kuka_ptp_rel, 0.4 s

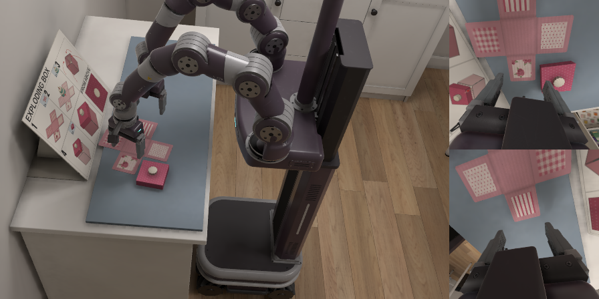R joints -17 34 19 98 0 29 -56, 438 -74 91, -1 0 -100, 96 -29 -1, 85. L joints -9 29 36 77 0 37 -106, 482 121 93, 0 0 -100, -90 44 1, 85. Torso joints 737. Base. Camera 266 1143 1315, -6 -65 -76, -100 -2 9

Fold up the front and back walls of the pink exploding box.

R: PTP_REL {A1 0.95, A2 1.49, A3 0.08, A4 -1.28, A5 0.19, A6 -0.11, A7 -5.67}
L: PTP_REL {A1 -2.20, A2 5.12, A3 -2.48, A4 -5.41, A5 0.00, A6 2.60, A7 -3.83}
